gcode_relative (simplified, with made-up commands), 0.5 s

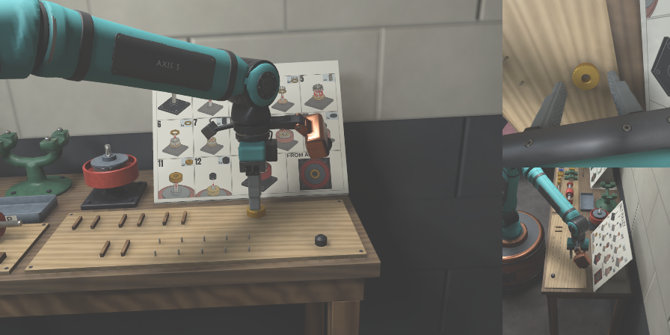R 807 -81 38, 0 1 -100, 78 63 0, 54. Camera 195 -633 418, 69 63 -36, 66 -75 -5

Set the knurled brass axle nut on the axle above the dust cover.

G91 G1 X-0.3 Y0.1 Z-23.9
